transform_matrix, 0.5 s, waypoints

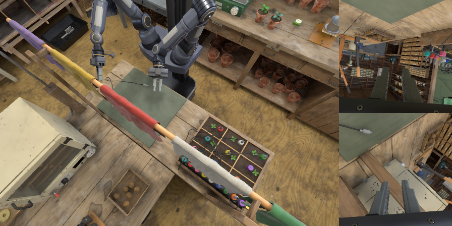R 601 -93 223, 71 44 -55, -2 79 61, 20. L 469 246 216, 80 45 -39, -52 84 -10, 20. Base. Camera 794 611 1018, -28 -26 -92, -57 82 -5
right matrix: -0.707 -0.021 0.707 0.601 0.420 0.791 0.444 -0.093 -0.569 0.611 -0.550 0.223; gripper: 0.020
left matrix: -0.285 -0.525 0.802 0.469 -0.290 0.845 0.450 0.246 -0.913 -0.104 -0.393 0.216; gripper: 0.020
base: 0.000 0.000 0.000

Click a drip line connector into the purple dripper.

right matrix: -0.600 -0.601 0.529 0.629 -0.361 0.793 0.491 -0.069 -0.714 0.104 -0.692 0.140
left matrix: 0.136 -0.919 0.370 0.429 -0.736 0.157 0.659 0.215 -0.664 -0.362 -0.655 0.184
